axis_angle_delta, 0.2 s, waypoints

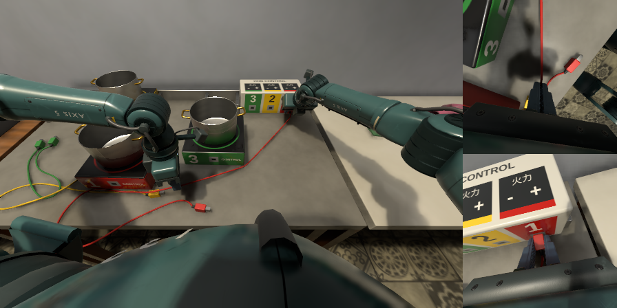R 737 -98 34, 62 12 -77, 20 -98 0, 18. L 312 204 50, -7 -1 -100, -90 -44 6, 3. Base. Head 11 49. Camera 106 15 443, 65 13 -75, 20 -98 0

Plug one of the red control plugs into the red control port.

right position: 0.1 0.1 0.0; rotation: 0.28 -0.94 0.17 0.8; gripper: 0.0
left position: -2.4 -1.9 -0.4; rotation: 0.11 0.89 0.45 0.9; gripper: 0.0
base: 0.0 0.0 0.0
